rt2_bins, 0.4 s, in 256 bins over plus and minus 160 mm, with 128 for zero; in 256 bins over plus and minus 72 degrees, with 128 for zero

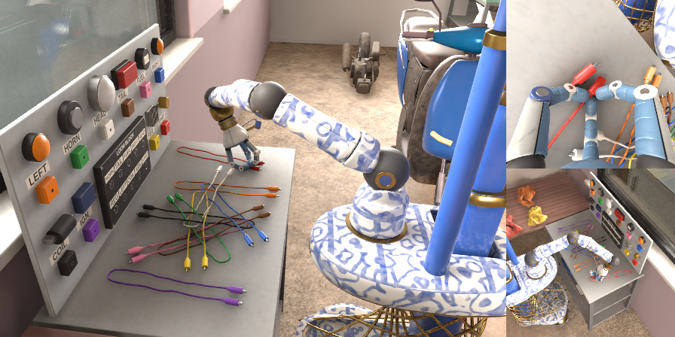R 434 -256 5, -47 24 -85, 5 97 25, 9, tips 0 -12 132, 16 8 131, -6 5 133. Base. Camera 264 973 742, 11 -85 -51, -99 -13 1

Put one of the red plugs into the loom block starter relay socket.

0 128 128 135 128 128 128 255 128 132 127 125 126 126 129 128 125 128 128 128
